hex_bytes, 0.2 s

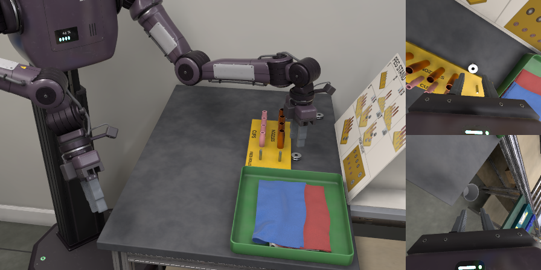R -235 661 811, 33 85 -42, 52 -53 -67, 31. L 269 703 1166, 0 100 0, 24 0 -97, 40. Base. Camera 1604, 0 51 86, 100 1 0

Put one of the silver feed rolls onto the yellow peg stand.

800800800800800800B7181A7F980C8027FE9AC9D1800800800
